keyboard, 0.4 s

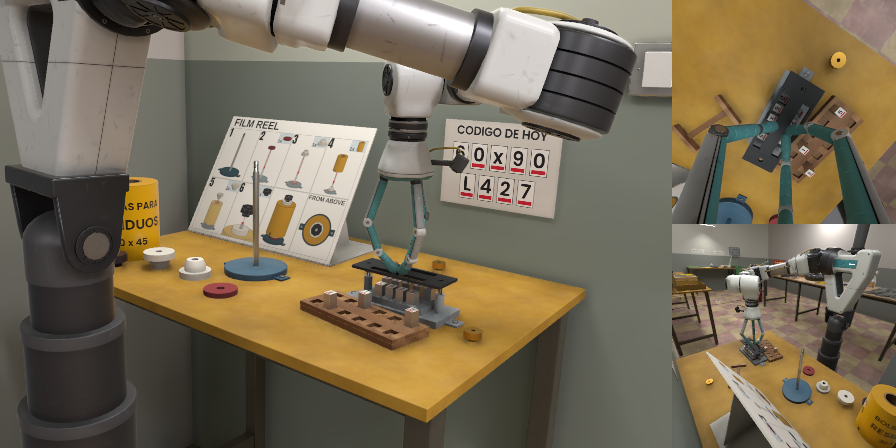R 113 289 958, 1 100 1, -62 1 -78, 11, tips 0 -17 198, 6 7 197, -6 7 197. Base. Camera 1162, 1 23 97, 100 -3 0

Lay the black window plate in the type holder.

> f10 x11
